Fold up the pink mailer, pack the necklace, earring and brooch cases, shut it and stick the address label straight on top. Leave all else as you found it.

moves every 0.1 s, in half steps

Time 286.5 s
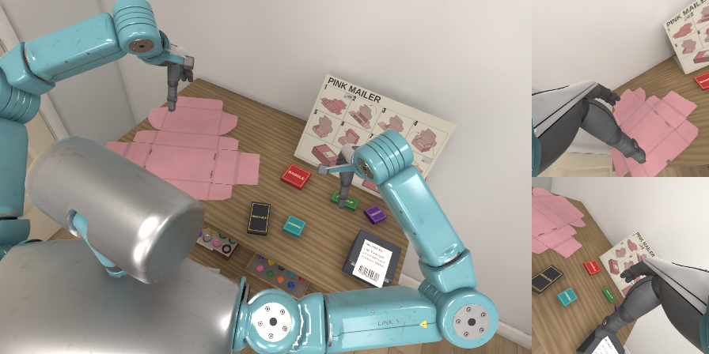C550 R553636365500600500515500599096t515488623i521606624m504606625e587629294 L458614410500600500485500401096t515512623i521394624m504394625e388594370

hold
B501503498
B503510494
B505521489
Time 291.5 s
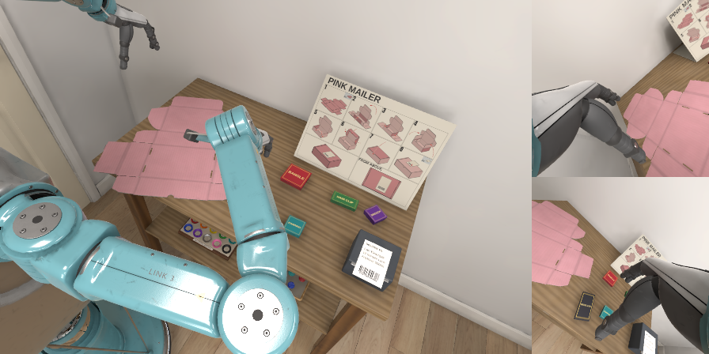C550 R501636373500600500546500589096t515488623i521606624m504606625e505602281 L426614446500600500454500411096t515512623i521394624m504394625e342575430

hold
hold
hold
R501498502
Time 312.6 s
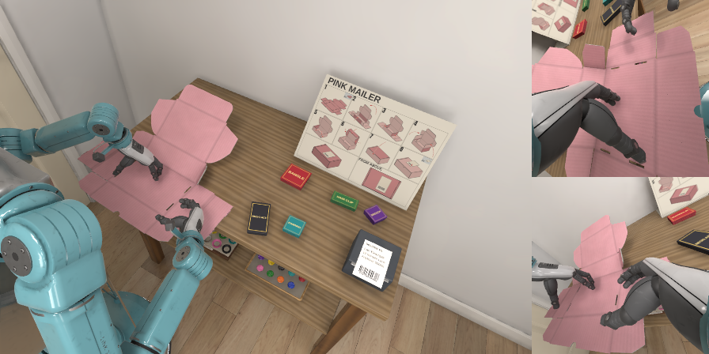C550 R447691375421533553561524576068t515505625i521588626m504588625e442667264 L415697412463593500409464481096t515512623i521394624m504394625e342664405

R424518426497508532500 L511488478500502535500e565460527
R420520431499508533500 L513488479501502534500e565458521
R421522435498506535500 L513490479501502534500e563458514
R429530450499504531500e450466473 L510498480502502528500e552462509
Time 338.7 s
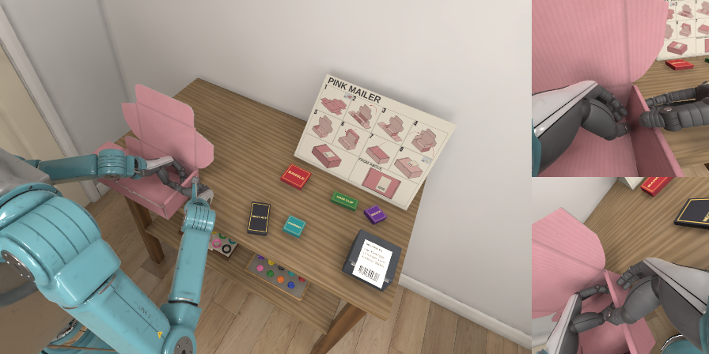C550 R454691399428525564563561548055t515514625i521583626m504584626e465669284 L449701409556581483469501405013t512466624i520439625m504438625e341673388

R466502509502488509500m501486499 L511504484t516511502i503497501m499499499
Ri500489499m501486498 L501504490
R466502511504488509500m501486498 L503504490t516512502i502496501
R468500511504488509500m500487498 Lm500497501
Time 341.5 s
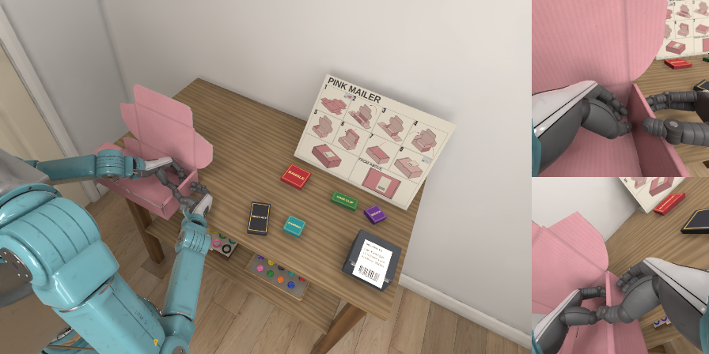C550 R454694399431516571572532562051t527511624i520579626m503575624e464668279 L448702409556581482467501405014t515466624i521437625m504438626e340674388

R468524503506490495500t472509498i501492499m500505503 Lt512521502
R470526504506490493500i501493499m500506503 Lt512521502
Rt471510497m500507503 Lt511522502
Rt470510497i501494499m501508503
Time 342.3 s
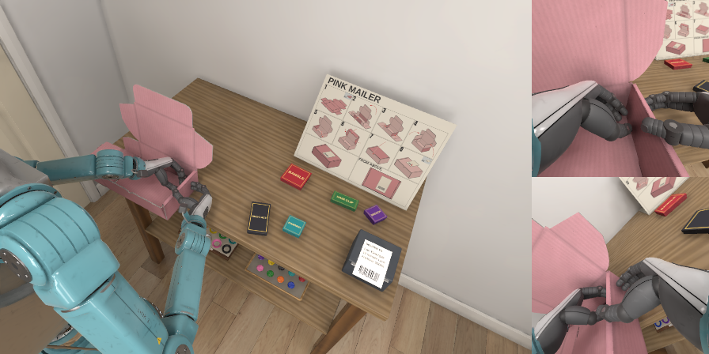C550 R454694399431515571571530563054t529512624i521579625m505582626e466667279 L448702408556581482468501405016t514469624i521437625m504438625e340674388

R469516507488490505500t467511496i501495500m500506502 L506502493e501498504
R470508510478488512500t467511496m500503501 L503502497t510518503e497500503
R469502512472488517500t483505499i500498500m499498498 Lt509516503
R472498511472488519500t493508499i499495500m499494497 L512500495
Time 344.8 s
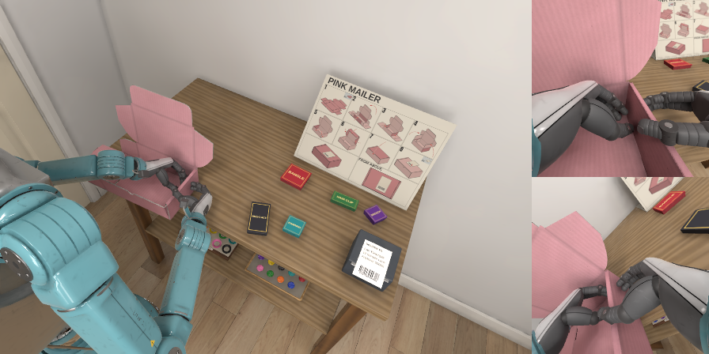C550 R454694399431518570571534561053t525511624i520579625m505580625e462669279 L448702408556581481468500405019t517471625i522437626m503437625e341674388

R470520502504492499500t484506499 Li500505499m501500500
R470522502505490497500t482507499 Lt505495499i500506498
R470524502505490497500t481507499i501496500 Lm501501500
R470526502507492498500t479508499
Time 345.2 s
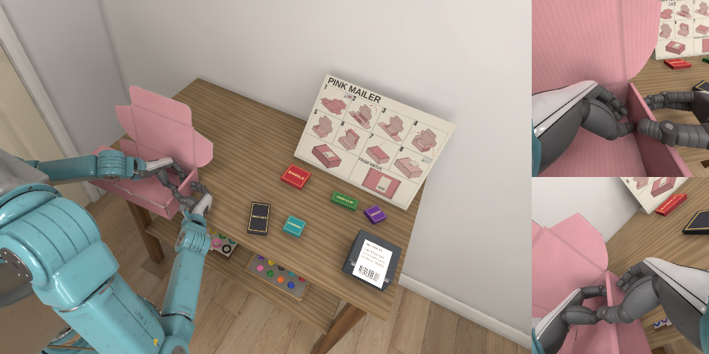C550 R454694399431516571572530563053t527511624i520578625m504579625e463668279 L448702408556581481468500405016t517469624i522438625m504437625e341673388

R470526502505492497500t477508498m499495501 Lt504496499i500505499
R470526502503490497500t475509498i501498499
Rt473510498 Li499504499
Rt473511498i501499500m500497501 Lt503497500
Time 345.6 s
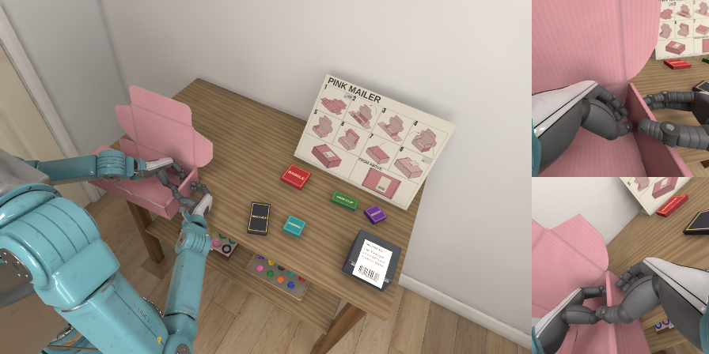C550 R454694399431515571572528564052t528510624i521577625m503578625e466667279 L449702408556581481468500405014t517467624i521439625m504438625e341673388

Rt471512497i501500500
R470522502498492499500 L510502493t503498500
R472514502488490507500t470512497i500501500m500498501 L508504494t502499500
R476506503475490515500t471512497 L507506496t502500500i501503499
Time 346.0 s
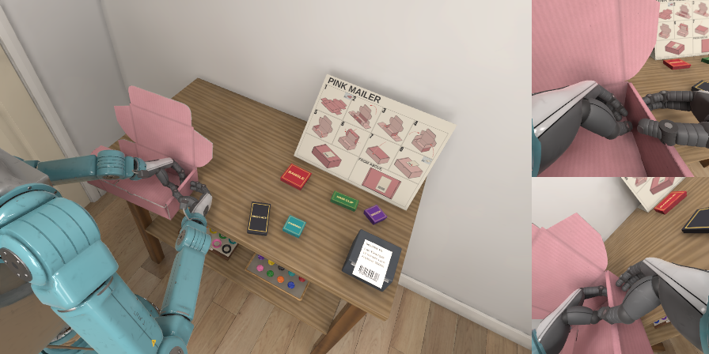C550 R454693399430517569570536562052t522512624i522578625m504580625e463669279 L448702408556580481468500405012t517466624i520439625m504438625e341674388

R482500503469492520500t472513496i500501501m500497501 L507506496
R487498500469492520500t475513496i500501501 L507508496t501501500
R491496502471492521500i500501501 L514506496i501501500
R493494502476492518500t486510496i499501500m500492500 L518504495t500502500m499498500
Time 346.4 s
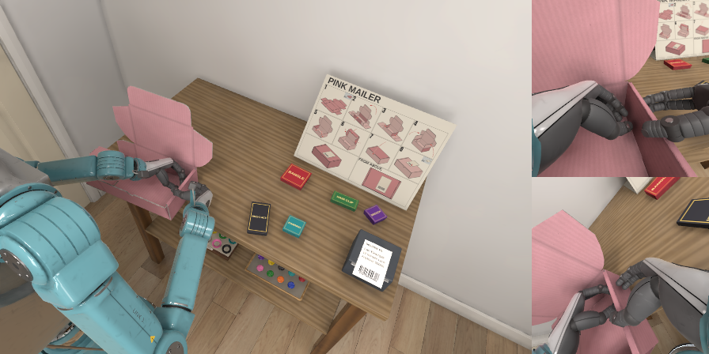C550 R454691399427523565564558551051t502516623i522580626m504585627e461671283 L449702408557580481468501405011t517467624i521440624m504440625e341674388

R492498506486492513500m500490499 L522502496t500502501
R485502508493492508500t497507498m500488499 L524500497t499502501i501499501m499496501
R480502511t501506499m499486498 L526500495
R475504514t504504500i499499500m499485498 L527498493i501498501m500495502
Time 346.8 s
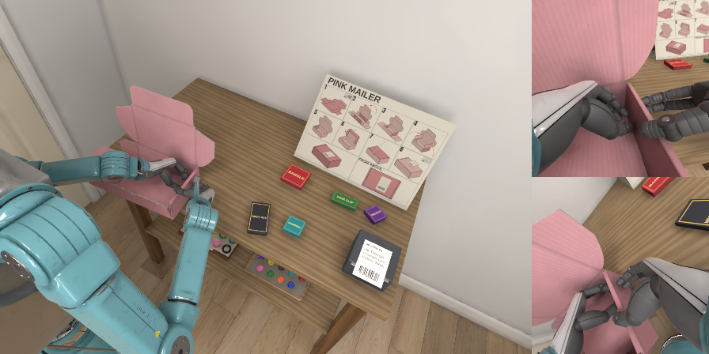C550 R455690400427525563563561548051t500518622i521581625m504587626e464671285 L451702409556581482469500405013t516468625i521441625m503439625e343673387

R473504515t506503501i499498500m499483498 L529496492t499501500i501497501m500495501
R470504516t506502501m500483497 L530494490
R467504520t507501501m500482497 Li502496501m501497500
R463504518t505500501i500498501m501481497 Lt501502500i502495501
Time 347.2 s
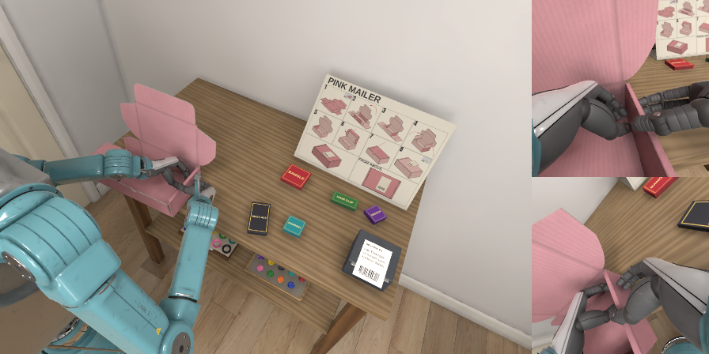C550 R456690402427526564563561548047t508520623i521580625m503584625e463671287 L452702410555581482469500405014t514467624i520440624m504436626e345673388

Rt507496501m501482497 L523496484i503495501m501499500
Rt506495501m501482497 Lt502503501i503495502m500501500
Rt505495501m500482497
Lt503503501m500502500
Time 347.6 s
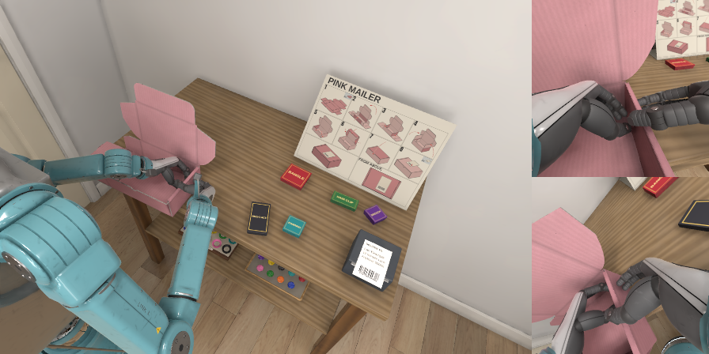C550 R456691402427526564564561548051t515515624i521580625m504582625e463671288 L452702410555581482469500405015t513468624i520440624m504436626e345673388

R464502510504492509500 Li504494503
R464508510512490503500i500498501m501482497 Lt504503501
R466512509518490497500m501482497 L524496482i504493503
R465516506520490495500m501482497 L524496482i504493503
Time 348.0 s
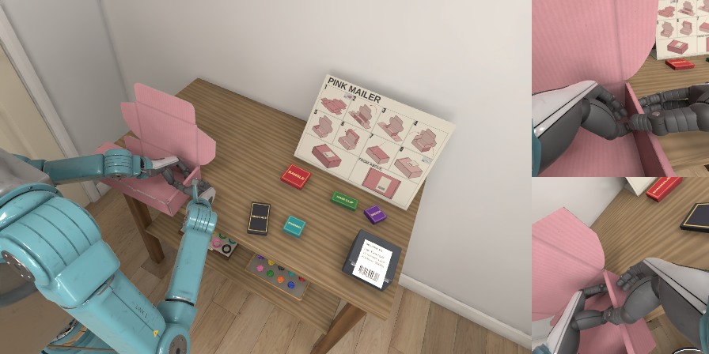C550 R456692402429524566566553553050t515514625i521580626m504579625e462671286 L452702410555581482469500405015t514468625i520440625m504437626e345673388

R466516509522490496500i501498500 L522498483i505492502
R466516509520488497500 Lt503503500e510496503
R468516509515488498500m500487499 L522500483t503503500
R468516509513490498500t496502499 L522500483i504492502
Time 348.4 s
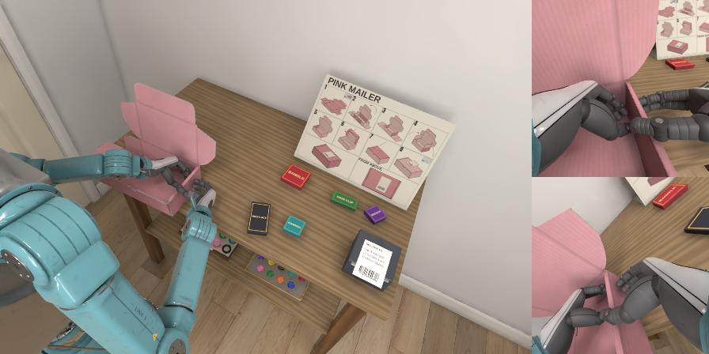C550 R456693402429520568569541560051t521511625i521578626m504574624e462670283 L452702410555581482469500405015t516469624i522440625m504437626e345672389

R469516507511490497500t493503499i501500500m500490500 L519500485
R469518507511490497500t490505499i501501500m500493500 L519502485i503491503
R471518506511490497500t489506500m500494501
R471518506507492498500t487507500m500496502 L518502487i503490503
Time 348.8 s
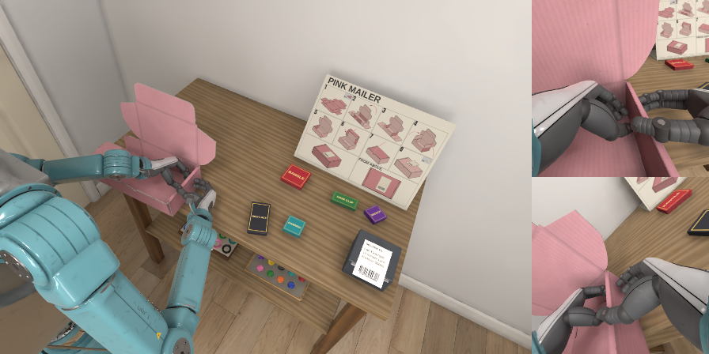C550 R456694402430517569570533563052t527509624i522579626m504572623e465669283 L451702410556581482469500405016t516469624i522439626m504437626e344672389

Rt483509500i500501500m500498503 Li503491502
Rt481510499m500500503
Rt479511499m500502504 Lt501501501
Rt478512498m501503504
R473518507504492499500t476512498m501505505 Li502491501
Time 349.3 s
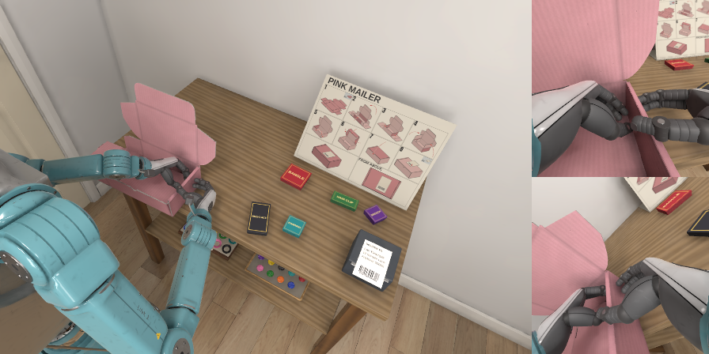C550 R456694402430517569570533563052t526510624i521580626m504573623e465669283 L451702410556581482469500405016t516469625i522438626m504437626e344672389

R473520507507492498500t475513498m501506505 L518502489
R475522507507492498500t473513497m501507505 Lt500502500
R475522507507492496500t471515497m501509505 L517502491
R475522507508490494500t470516496m501511505 L517502492i502493502
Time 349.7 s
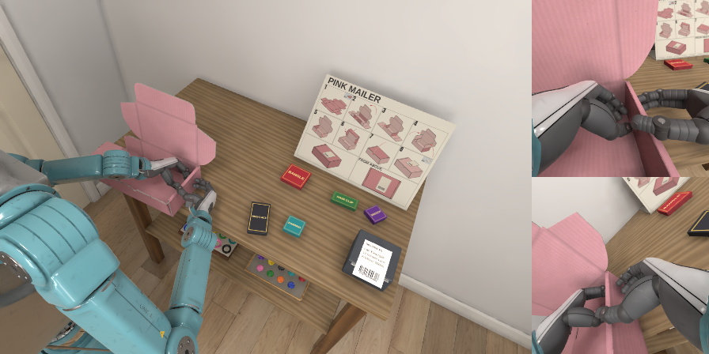C550 R456694402430515570570530564052t529509624i521580626m504572624e467668283 L451702409556581482468500405017t515469624i522436625m504437626e344672389

R475524507508490494500t469517496m501513505e574462526
R473524507509492492500t468518496m501514505e593450538 L516502494i501494502
R476526503507492492500t471518497m500516505e588448542 Li501495502
R477524501t465521495m500513503e551468532
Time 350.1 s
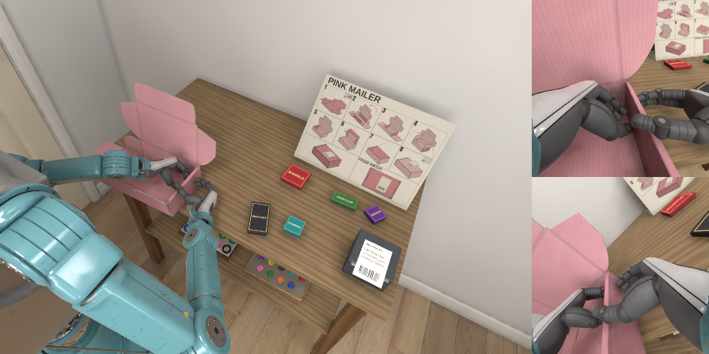C550 R457695403429513569570526567059t532508624i521580626m505584628e481659287 L451702409556580481468500405018t515470624i521436626m504437626e344673389

R477524500502494494500t463522495e523486521 L514504494
R479524500t464522495 L514504494t501500501i502495501
Rt464522495m499500500 Li502496501
Ri500499500
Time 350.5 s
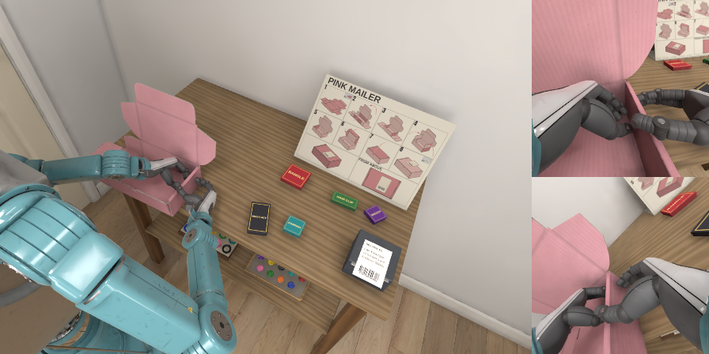C550 R456694403429512569570526567060t531510623i521581625m504589628e484657288 L451702409556580481468500405018t515470625i521436626m504437626e344673389

R479522502502494494500m499496499e513494520 Lt502499500i502497501
R476516505494492498500t469521496m500494498e548464543
R480514503485494502500t466522495m500492498e562446552 Li502498501
R482512503480496505500t469522495m500491498 L516502494i502498500
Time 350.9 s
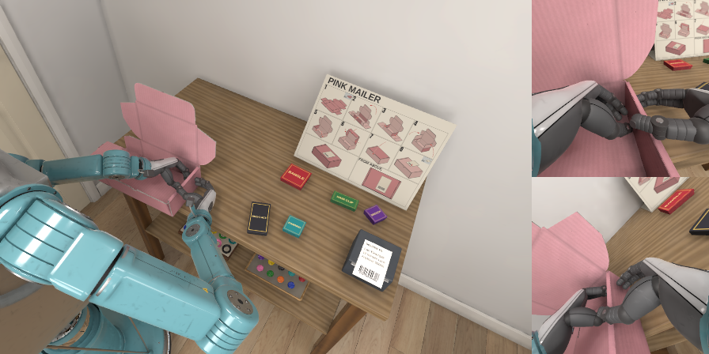C550 R456694403429515569569534564057t525511624i521581625m504585626e493649293 L451702409556580481468500405017t515469625i521437626m504437626e344673389

R480506505478494510500t470522495i500497500m500492498 Lt502499499i502498500
R480502505475492515500m500492499
R478498504472492517500t477522494m500491498 L515500492
R478496504474492517500i499496500m500490499 L515498492i501499501
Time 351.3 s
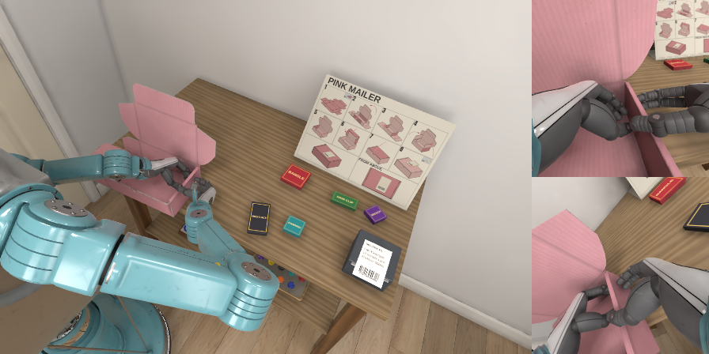C550 R456692403428522566566553554053t507516623i522582625m504585625e502637301 L452702410556581481468500405016t516468624i521437625m504437626e344673389

R477496501478490517500t487519495i499495501m500489499 L515494490t500499500
R475498501485490514500t490518495m500488499 L517492491t499500500
Rt497514498i499494501m500485499 L518490489
R472504502t500512499i498493500m500484499e500496523 L518488489
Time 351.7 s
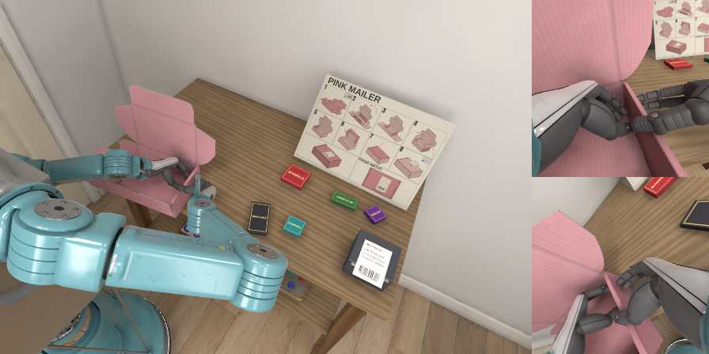C550 R456691403428525565563561548049t500521622i522582626m504587625e505629306 L452702409555581481469500405015t516468624i521437625m504438625e345673388

R470504504500490508500t503510499i498493499m500483498 L520484489
R467504505t504509500i498493499m500482498 L520482489
R465504504t505507500m500481498 L520480489i503499501
R463502506t505506500i499494499m499482498e496506520 L520480487
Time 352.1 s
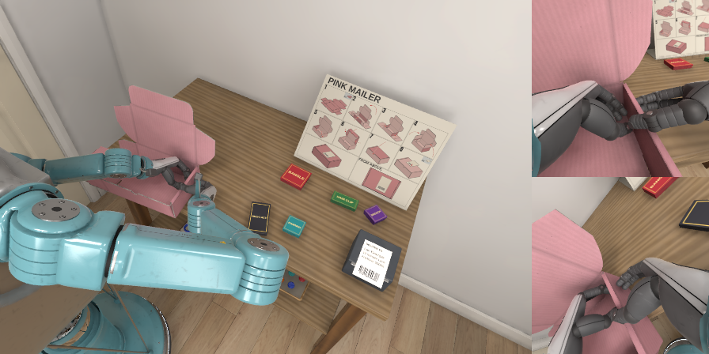C550 R456691403428526565564561547045t506520624i521579625m505583625e505628308 L452701409555582481469499405015t516468624i520438626m504438625e345672388

R461502505t504505500m499482498
R458502507t505504500
Rt505503500i499498500m499484498
Rt505502499 L522484488i504497500m499499499
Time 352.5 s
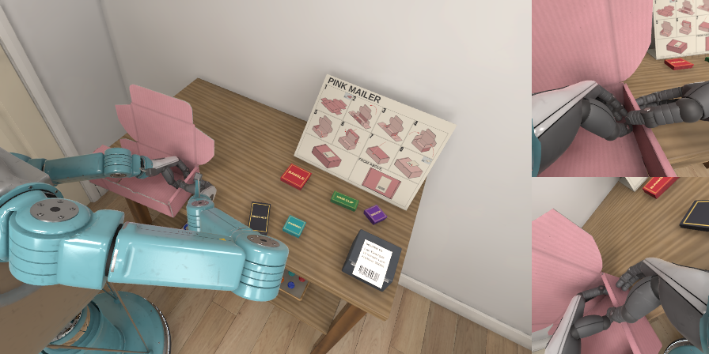C550 R456692404428526565564560547043t512519624i520576625m505579624e505627309 L452701409554582482469499405015t516468624i520439625m504438625e346672388

Rt504501500i500500501
Rt503500500i500501501m499486499 Lm499499500
R459502505499488510500t502499500i500503501m499487499 Li505496501
Rt501499500i500503501m499490500 Lm500499501
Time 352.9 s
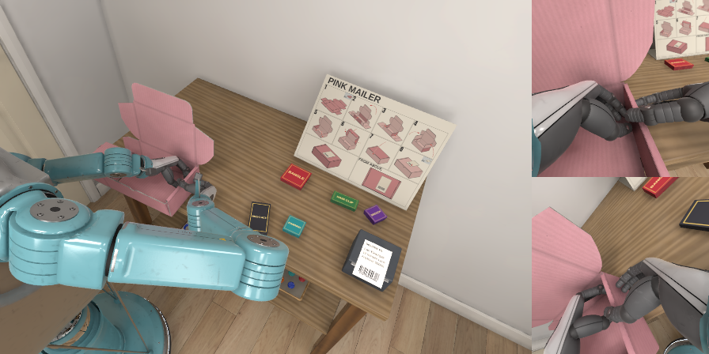C550 R456692404428526565564561547044t517517624i521576625m504575624e505627309 L452701409554582482469499405015t515468624i521440624m503438625e345672388

Rt500499500 Li504495502
R459500505t499499500i500504501m499493501 Lm501500500
Ri500503500m499495502 Li504494503
R461504505511488505500t499499500i500503500m499496502e492524506 L522488488t501500501i504493503
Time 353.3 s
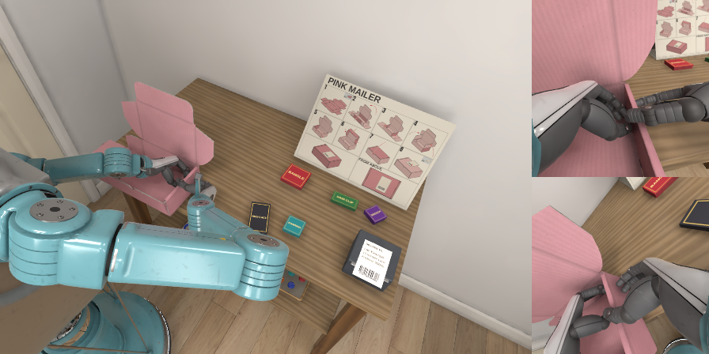C550 R456692403428526565564560548047t517515624i520580626m504574624e506627309 L452701409554582482469499405014t514468624i521440625m504437625e345672388

R462508503520488497500m499497503 L520492487
R464512502524488495500t498499500i501501500m499498503 L520496487t502501501i504492502
R466512503525488493500m499499503 L518496489
R468512503523490494500t495500499m500500503 L518496489t503503500
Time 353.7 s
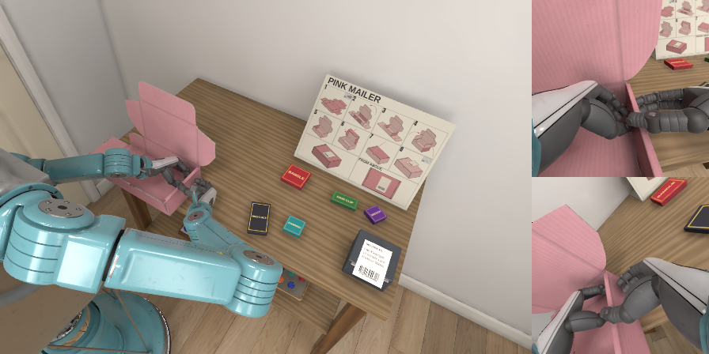C550 R456693403429522567568546557050t522513625i521581626m503574624e503634305 L452702409555581481469499405014t514467624i522438626m504437625e345672389

R470512504520490495500t492501499m500502503 L515496490
R472514504518490495500t489501499i500499499m500503503 L515498490i503494502
R474516503516490494500m500505504 L515498490i502494502
R476518503516492494500t483502500i500499500m501508505 L513500491t503504501
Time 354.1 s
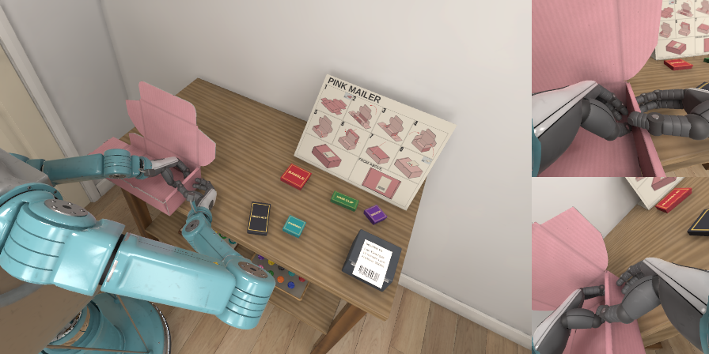C550 R456694403430518569570535562050t529512624i521580625m503572623e500639302 L452702409556581481468500405015t515467624i522438626m504437625e345672388

R476520503516492494500t480503500m501510505 L513502491
R477518501t477504500m501512505 Li501494501
Rt471505499m501515505
Rt470506498m502516505
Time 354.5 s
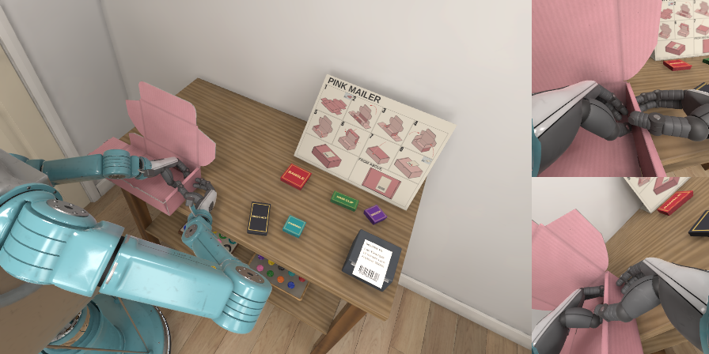C550 R457695403430516569570531564050t532511624i521580626m504573624e499642301 L452702409556581481468500405015t514467624i522437626m504437625e344672388

Rt468506498m502517505 Lt503505502i501495501
Rt467507497m502516504 Lt504505502
R477520501506492495500t466507497m501515503 L512502495i500496501
R477522500508490494500t466507497m501513502 L512504495t504506501
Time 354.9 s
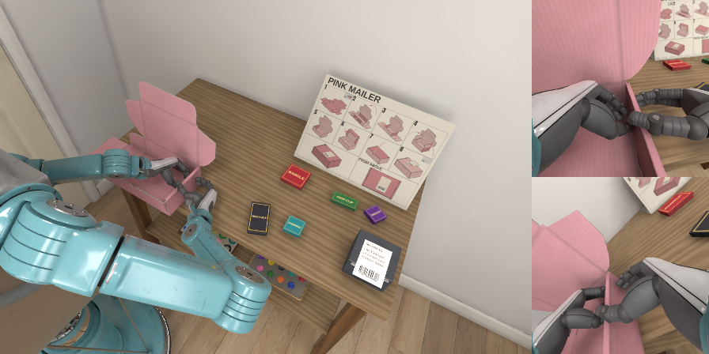C550 R457694403430515570571530564058t530511624i521580625m505587628e499642301 L452702409556580481467500405015t514467624i522436626m504437625e344672388

R480526496510490495500t465508496m500508501
R481528494508492494500t464509496m499495499 L509504496t505506501
R481530492509492492500t466508497m499490498 Lt505506502i500499500
R481532492507492490500t466509497i502499500m499490497 L507502496t506506502
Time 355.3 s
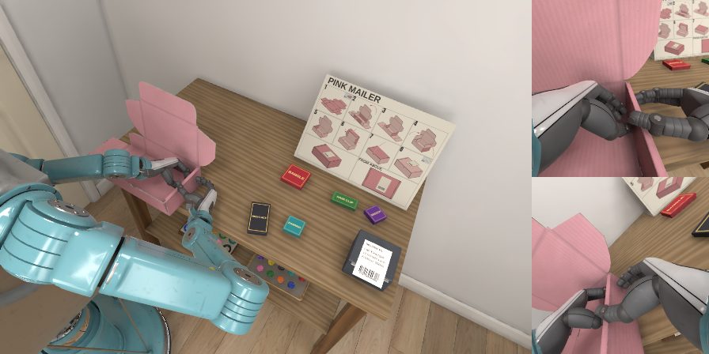C550 R457694404430512570571525566058t531511624i520581625m504586627e498644301 L452702409556580480467500406017t514468624i521435626m504437625e344672389

R482532491505492491500t462510496m500492498 Li500500499
Rt465509497m500493498 Li500502499
Rt461510496i501497500 Li500503499
Rt465509497m500494499 Lt507507501
Rt461510496
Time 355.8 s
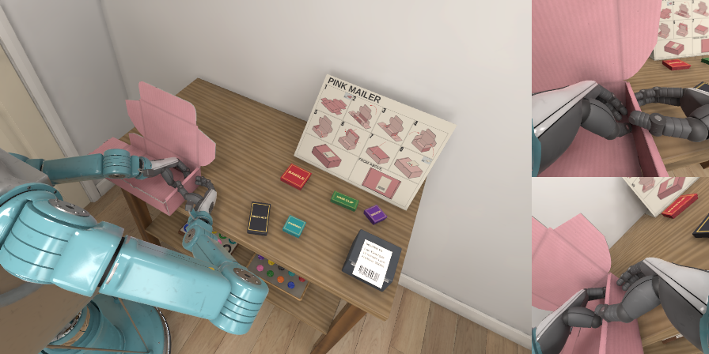C550 R457694404430512570571524567054t531512624i521582625m504580624e498644301 L452702409556580480467500406016t514468624i521437625m504437625e344672389

R482534491t465509497m500496500
R482536491t461510496i501496501 L507502496
R482538491502494492500t465509497m500497501
R482540491t461511496 Lt507507502
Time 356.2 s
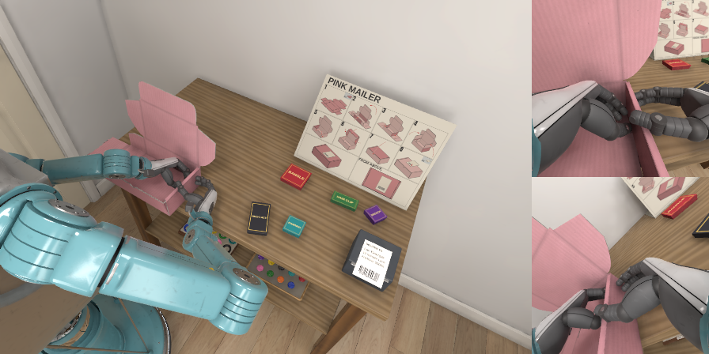C550 R457694404430511571571523567054t532511624i521580626m504578625e497644301 L452702409556580480467500406016t514468624i521437625m504437625e344672389

R480542490500492492500t465510497i501496500 Lt508507502
R480542490500492492500t460512496 L507504496
R480544490t464511497
R480546490500492492500t460512496i500497499m499500501
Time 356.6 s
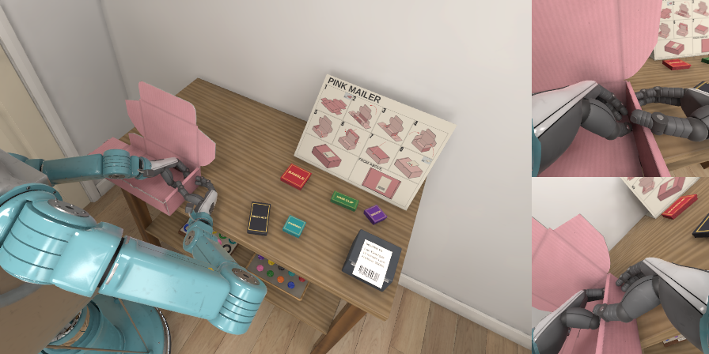C550 R457695404430510571571522567054t534510624i522580626m504578625e497645302 L452703409556580480467500406016t515468624i521437625m504437625e344672389

Rt464512497i499497499m499501501
Rt459514496 Lt507508501
Rm499502501
Ri499499500m499502501
R481542488t459514496
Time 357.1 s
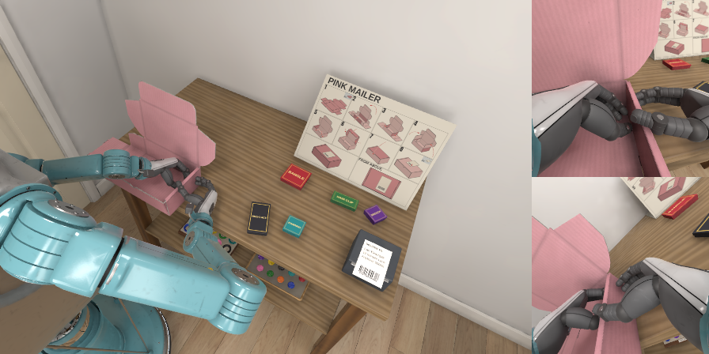C550 R457695404430510571571522567053t535510623i521579625m504578625e497645302 L452703409556580480467500406016t516468624i521437625m504437625e344672389

R481536488491492495500t459515496m499503501
R482526489484492499500 Lt506508502
R482518491480492503500t460514496m500502501 L507500496
R484514491482494505500t463514496i499498500m500501501
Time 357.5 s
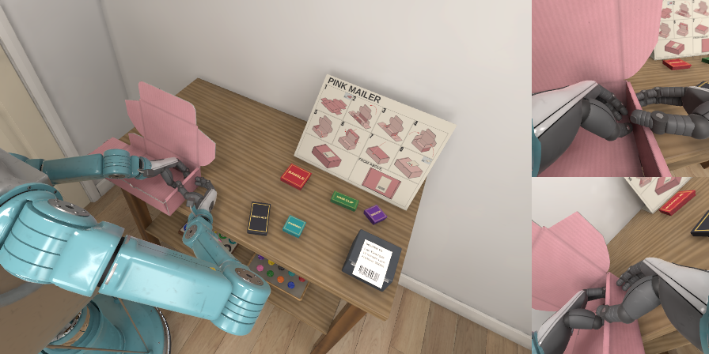C550 R456694403429515569569532565054t527512624i521581625m503582626e498643301 L451703410556580480467500406017t516469624i521437625m504437625e344672389

R484516491487494502500t467513496 L505500497
R486516490494492500500t468514495m500499501
R486518490496492499500i500497500m501497500
R488518490496494499500 L506500495
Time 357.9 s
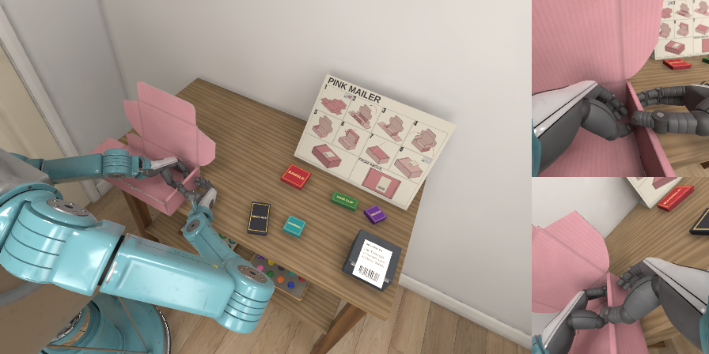C550 R456693403428517568568538563054t522513624i521581625m504583626e500640301 L451703410556580480467500406018t516470624i521437625m504437625e343672389

R488518490496494499500m501495499 L505500497t505506502
R488518490498494499500t472512495 L503500497
R490518491498494499500t472512495i500496500m500495499
R490516491498494499500 Lt504504501
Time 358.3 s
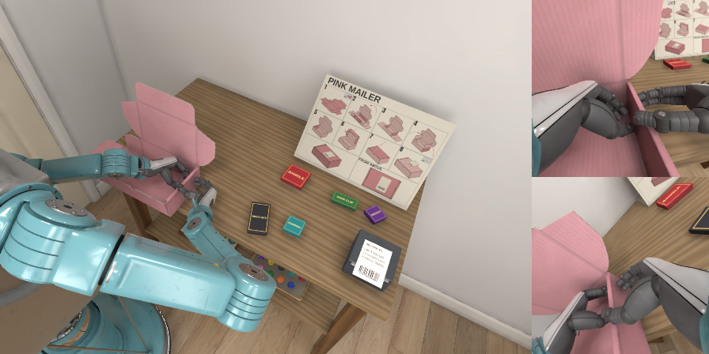C550 R456693403428517567567540562052t519514624i520580625m504581625e501639301 L451703410556580480467500406018t517471626i521437625m504437625e343673389

Rt474512496i501497500m500496500 L505500497t503504500
R490518491499496498500 Lt502503500
hold
Lt502502500
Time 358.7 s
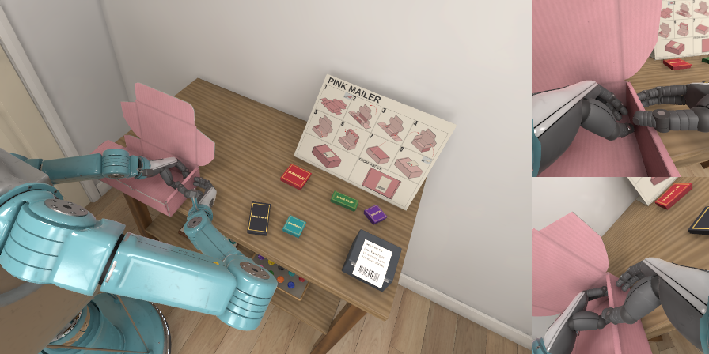C550 R456692403428518567567541561051t518514625i521579625m504580626e501638301 L451703410556580480467500406018t517471625i521437625m504438625e343673389

Rt476511495 Lt502502500
R490524491508494494500i500499500 Lt501502500
R490530491514494489500m500497499 Lt501501500
R490534491516496488500 L504498499
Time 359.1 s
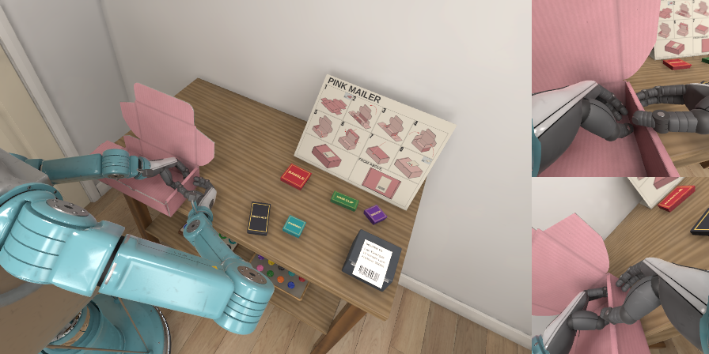C550 R456693403428516568568535564051t521513625i521578625m504578625e500640301 L451703409556580480467500406018t516470624i521437625m504437625e343673389

R488538490517496486500i500501500 Lt501501501
R489542488517496486500m501500500 L504498501t501501501
R489544488517496486500 L501498502t501500501
R487542488510496488500i500501500m501501500 L501498504
